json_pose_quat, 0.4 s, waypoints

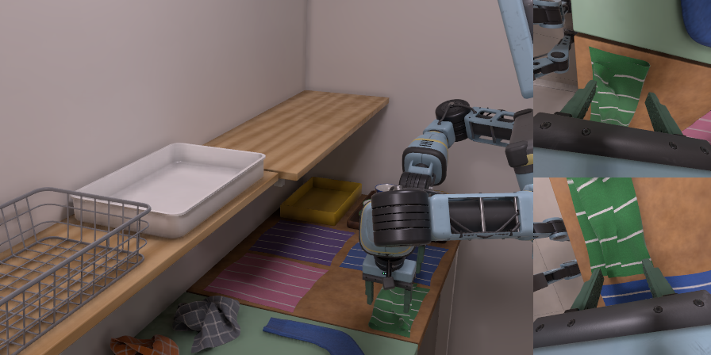R 398 -78 61, 1 24 -97, 100 -3 1, 59. L 397 122 60, 1 -25 -97, 100 -2 2, 75. Base. Camera 142 1499 842, 36 -88 -33, -93 -38 0
{"right": {"position": [0.398, -0.078, 0.061], "rotation": [0.083, -0.710, -0.693, -0.088], "gripper": 0.059}, "left": {"position": [0.397, 0.122, 0.060], "rotation": [0.093, 0.711, 0.692, -0.082], "gripper": 0.075}, "base": [0.000, 0.000, 0.000]}

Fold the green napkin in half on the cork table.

{"right": {"position": [0.438, -0.079, 0.069], "rotation": [0.093, -0.710, -0.692, -0.093]}, "left": {"position": [0.440, 0.123, 0.067], "rotation": [0.089, 0.710, 0.693, -0.089], "gripper": 0.080}}
